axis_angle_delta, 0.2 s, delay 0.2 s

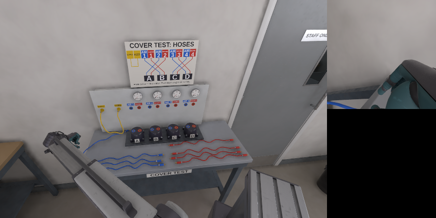R 819 -265 913, -25 -31 -92, 77 -63 1, 7, tips 14 29 121, 15 66 123, 6 36 87, -9 31 78, -19 32 71. Base. Head -64 35. Camera -7 91 1696, 35 -74 -58, -90 -43 0

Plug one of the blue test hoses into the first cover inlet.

position: 0.5 1.3 -0.9; rotation: 0.00 -0.01 1.00 1.5; gripper: 0.7; thumb: -0.1 0.0 0.0; index: 0.0 0.0 0.0; middle: 0.0 -0.1 0.0; ring: 0.0 0.0 0.0; little: 0.1 0.1 0.0
base: 0.0 0.0 0.0
